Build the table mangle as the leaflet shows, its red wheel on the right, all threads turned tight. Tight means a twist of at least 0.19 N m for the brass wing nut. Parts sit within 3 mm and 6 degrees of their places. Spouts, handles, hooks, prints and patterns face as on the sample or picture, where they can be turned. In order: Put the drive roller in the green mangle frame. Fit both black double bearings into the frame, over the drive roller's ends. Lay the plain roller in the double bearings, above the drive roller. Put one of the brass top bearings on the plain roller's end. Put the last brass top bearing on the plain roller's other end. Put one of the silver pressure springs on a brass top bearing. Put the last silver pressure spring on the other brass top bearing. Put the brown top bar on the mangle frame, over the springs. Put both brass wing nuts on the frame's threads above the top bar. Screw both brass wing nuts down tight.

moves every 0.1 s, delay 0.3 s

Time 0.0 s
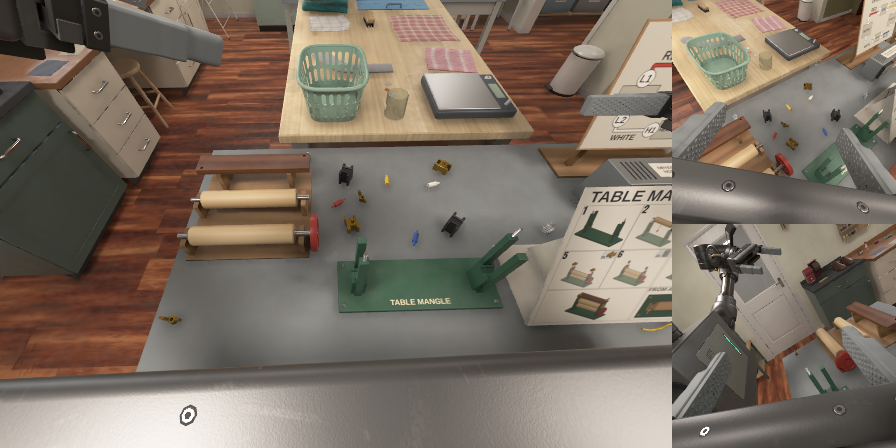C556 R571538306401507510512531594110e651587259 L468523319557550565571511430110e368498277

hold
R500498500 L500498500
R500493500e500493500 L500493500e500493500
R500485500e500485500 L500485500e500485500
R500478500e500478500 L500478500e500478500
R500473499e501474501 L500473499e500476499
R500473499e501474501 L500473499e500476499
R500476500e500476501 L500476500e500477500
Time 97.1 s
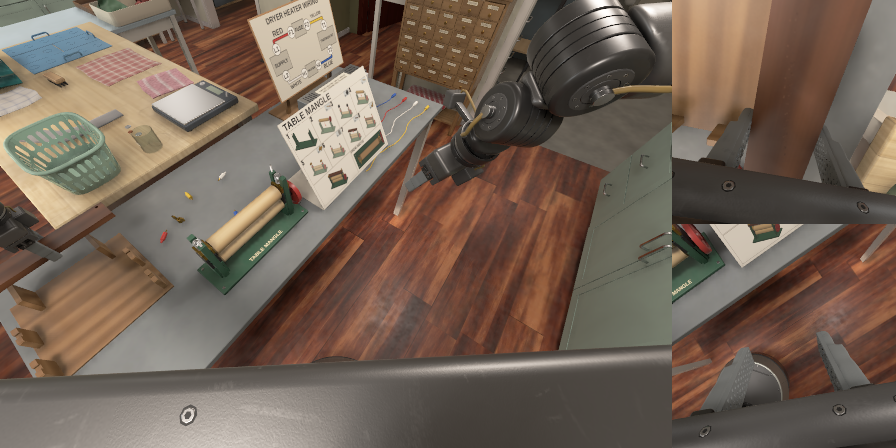C556 R547600345478591536585500553064e621525314 L329641329499600500420499560057e349551276

L565483517e510486519
L565484516e513484523
L566485516e517482528
L566486515e521484532
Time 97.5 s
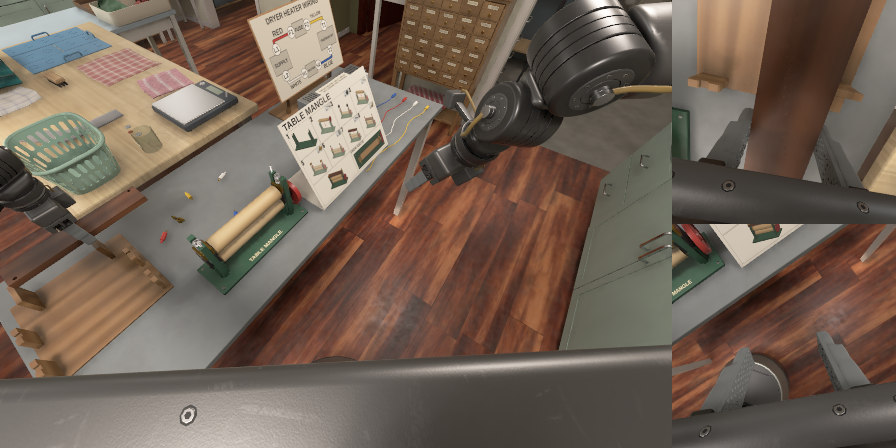C556 R547600345478591536585500553064e621525314 L354632335499600500420499560057e350545277

L566487515e523486533
L566487515e528483535
L566488515e532483536
L565489515e535486536
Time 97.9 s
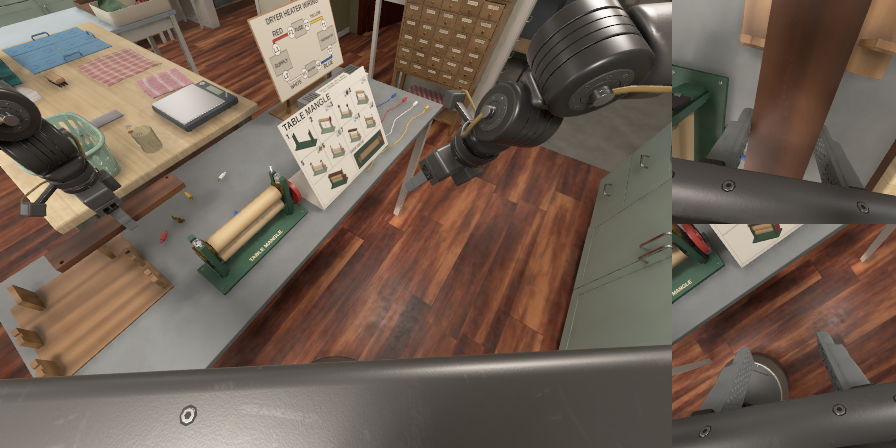C556 R547600345478591536585500552064e621525314 L380627341499600500420499560057e356539287

L565491515e536492535
L566494515e541494536
L565497514
L561501513
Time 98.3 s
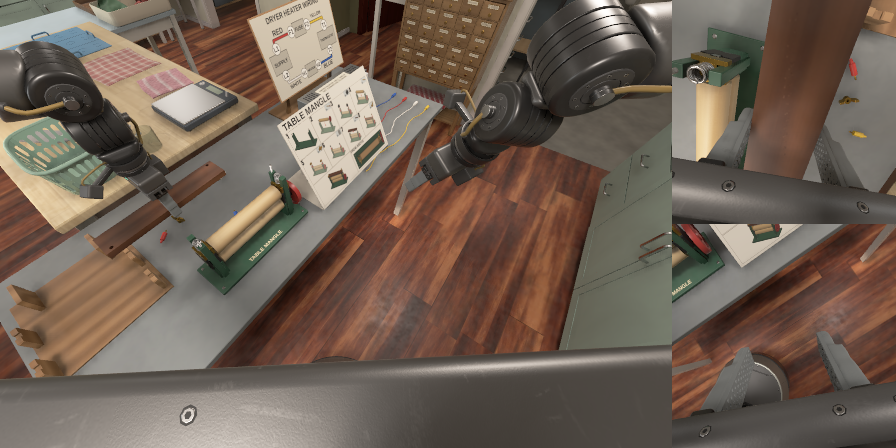C556 R547600345478591536585500552064e621525314 L406622347499600500420499560057e369533301

L554504512
L540504509
L526503506
L512502503
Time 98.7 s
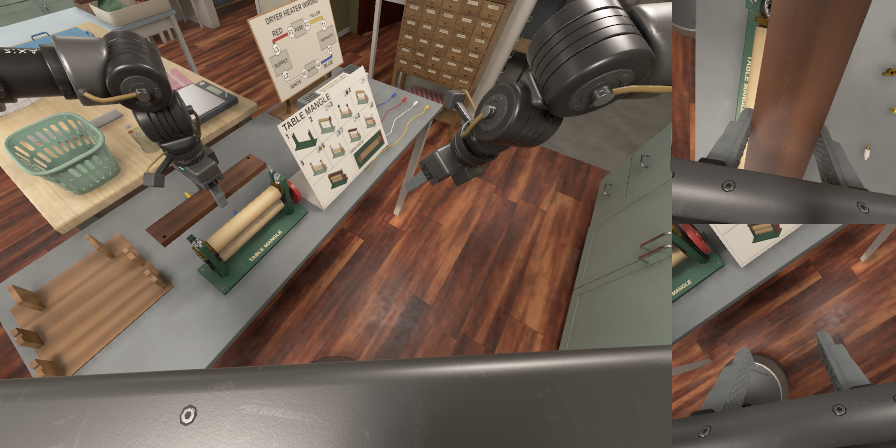C556 R547600345478591536585500552064e621525314 L431622353500600500420500560057e386532315

hold
L499499499
hold
hold
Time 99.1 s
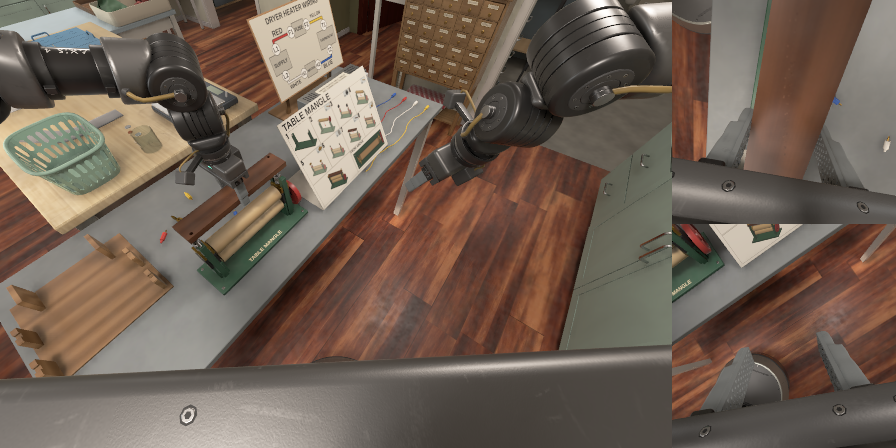C556 R547600345478591536585500553064e621525314 L441624355500600500420500560057e395533321

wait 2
L500500500
hold
L500502499
L500503498
L500504498
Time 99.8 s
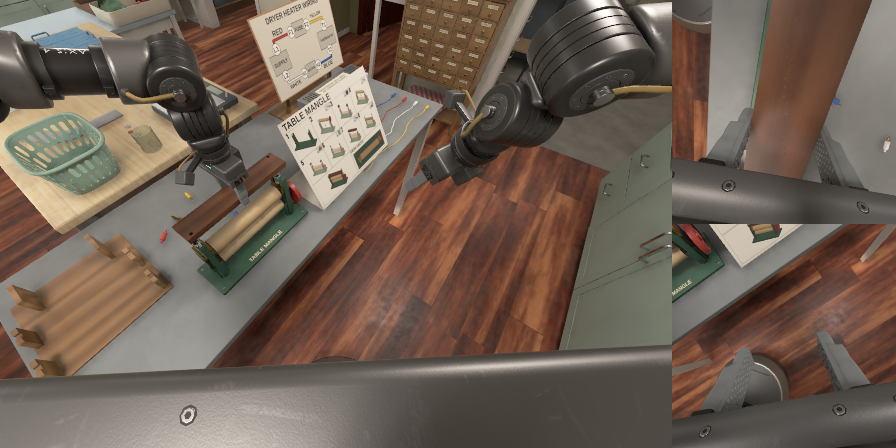C556 R547600345478591536585500553064e621525314 L441624355500600500420500560057e395533321

L500504499
L500505499
L500505500
L500505500
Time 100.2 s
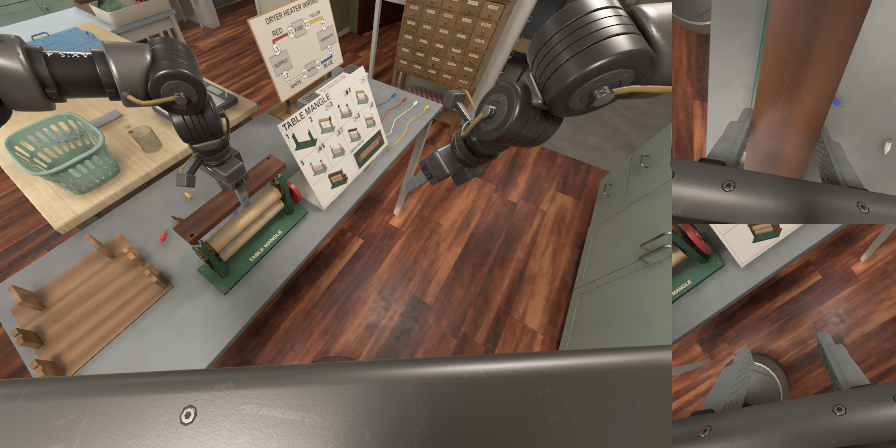C556 R547600345478591536585500553064e621525314 L441625354500600500420500560057e395534321

L500505500
L500506499e502501501
L500506499
L500505499
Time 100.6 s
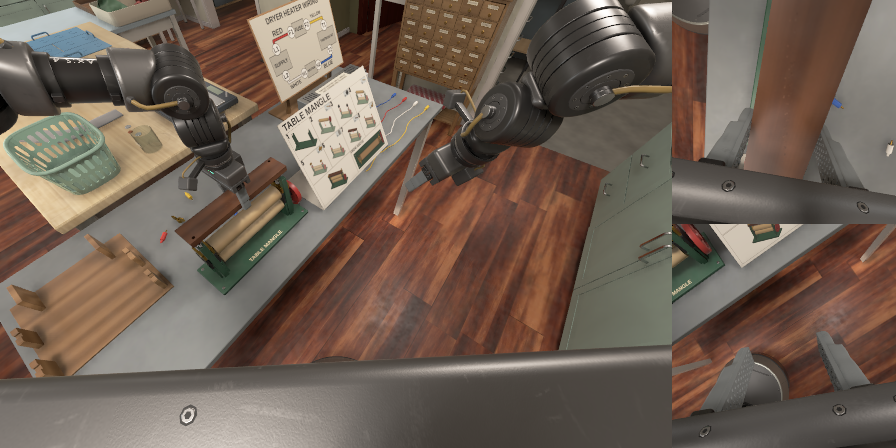C556 R547600345478591536585500553064e621525314 L441627354500600500420500560057e395536321

L500505500
L500505500
L500505500
L500504500
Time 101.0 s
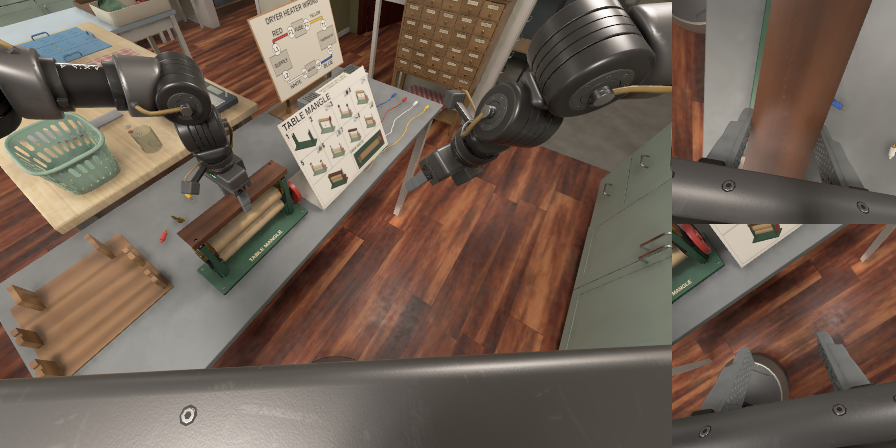C556 R547600345478591536585500553064e621525314 L441630354500600500420500560057e395537321

L500503500
L500502499
hold
hold
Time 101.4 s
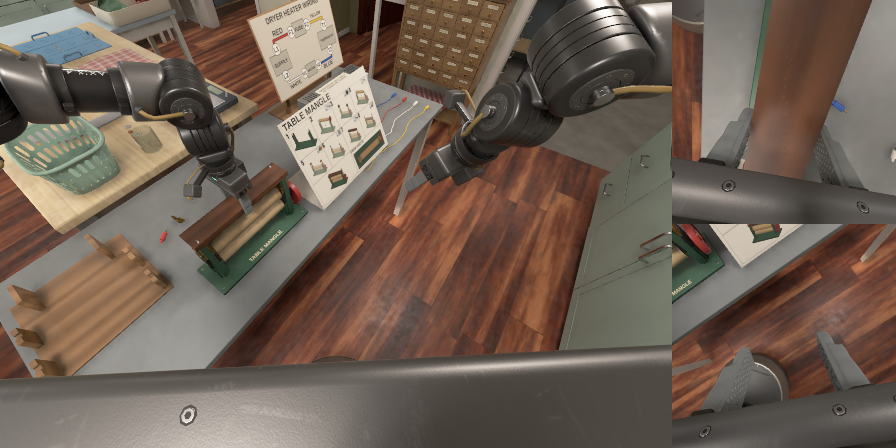C556 R547600345478591536585500553064e621525314 L441632354500600500420500560057e396538322

hold
hold
L501500500499500500517
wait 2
L500500500500500500500
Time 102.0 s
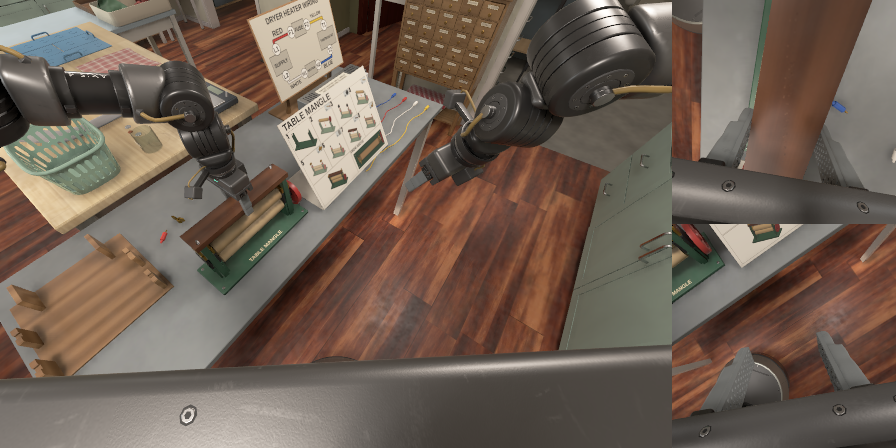C556 R547600345478591536585500553064e621525314 L441633354500600500420500560057e396539322

hold
hold
hold
L500497499
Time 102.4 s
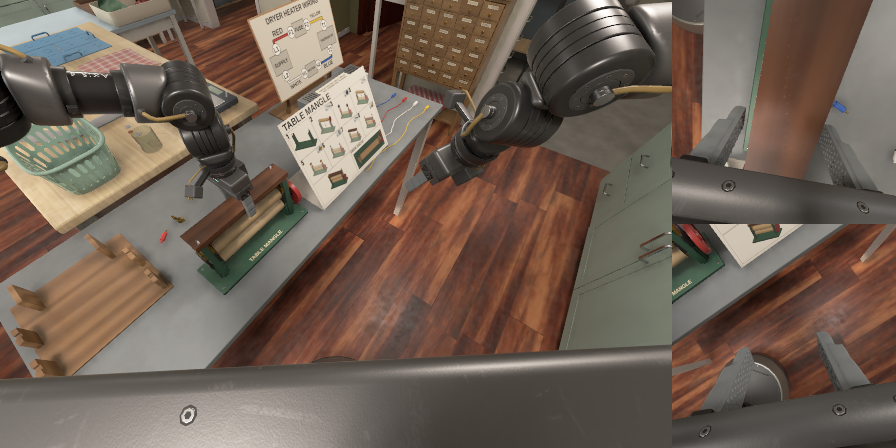C556 R547600345478591536585500553064e621525314 L441633354500600500420500561074e396539322

L500494499
L500488500
L500482500500500500494
L500477500
L500475499500500500492e501478496
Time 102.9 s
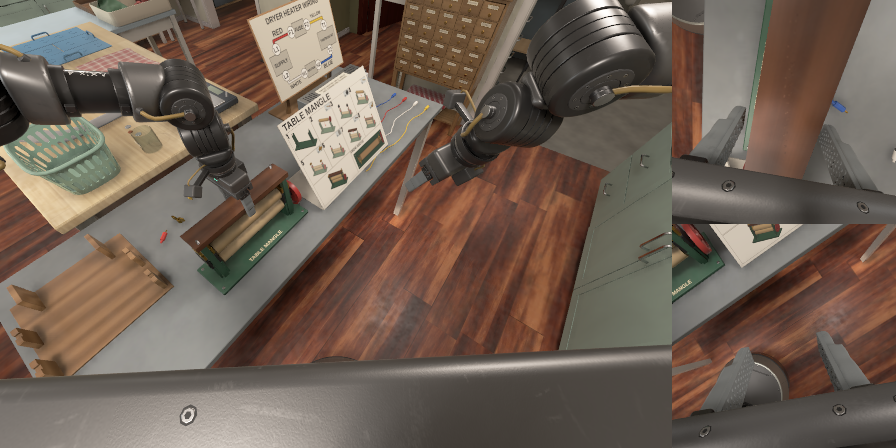C556 R547600345478591536585500553064e621525314 L441632354500600500420500561074e396538322

L500478500e501479496
L500483500e501485497
L500491499
hold
